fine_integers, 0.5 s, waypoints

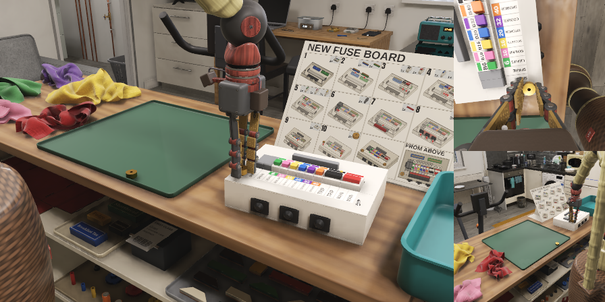R 545 -220 88, 0 1 -100, -96 -29 0, 23. Base. Camera 24 -811 480, 58 70 -42, 77 -63 0
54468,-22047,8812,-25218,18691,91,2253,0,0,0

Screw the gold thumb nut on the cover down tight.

54443,-21930,8836,-9957,29890,95,1196,0,5,3
